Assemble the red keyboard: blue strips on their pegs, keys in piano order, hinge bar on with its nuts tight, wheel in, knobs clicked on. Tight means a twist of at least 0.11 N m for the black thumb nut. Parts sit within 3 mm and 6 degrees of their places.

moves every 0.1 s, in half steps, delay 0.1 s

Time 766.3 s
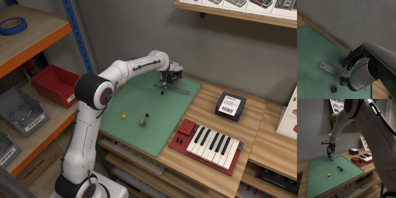C546 R511722493499600499552501585031t522540677i534593678m509593678r486557594l469556584e447621380

R500498498
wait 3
R499500496
R499504494500496500500
R499508492500494500500
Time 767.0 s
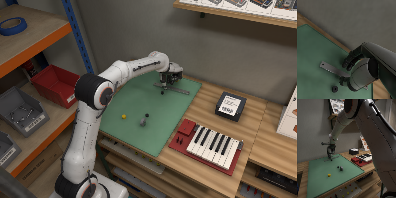C546 R511722492499600499550501586031t522540677i534593678m509593678r486557594l469556584e447621379

R499508494500496500500
R499508496
R499508496
R500506498
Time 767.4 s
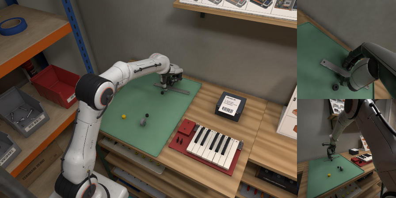C546 R510724492499600499549501587031t522540677i534593678m509593678r486557594l469556584e447621379

R500504498
R500504498
R500498498
hold
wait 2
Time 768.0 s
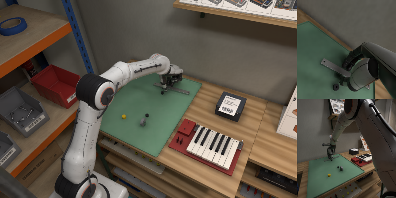C546 R511725492499600499549501587031t522540677i534592678m509593678r486557594l469556584e448621380

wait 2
Rt500503500i500498500m500498500
Rt500508500i500492500m500493500
Rt500512500i500488500m500489500
Rt500505499i499498500m500498500
Rt501512496i499497498m499496498r500500496l501500497
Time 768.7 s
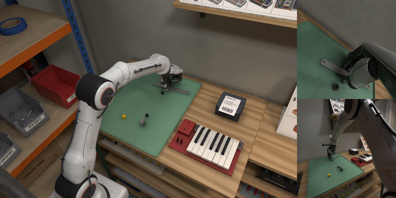C546 R511725492499600499549501587019t522546677i534586678m509587678r486557594l469556584e448621380

Rt502522492i498493496m499493495l501501496
Rt502523492i498490496m499490495r500500496
Ri498489496m499488495r500500496l501501496
Rr500500496
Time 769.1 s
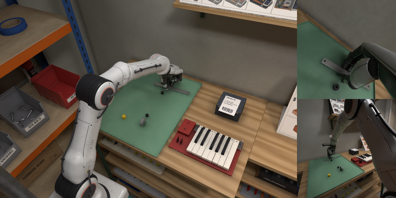C546 R511725492499600499549501587016t522549676i533586677m508587677r486557588l470557579e448621380

Ri499489497r500501496l501501497
Rm500489496r500501496l500501497
hold
Rr500501496l500501497
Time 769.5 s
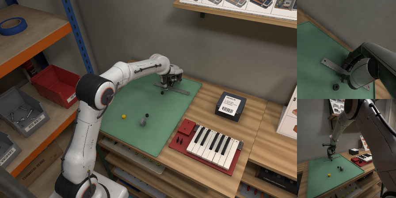C546 R511725492499600499549501587016t522549676i533586678m509587677r486558584l470558576e448621380

hold
R499496496r500501497l500501497
Rt501522493r499502498
R500496498
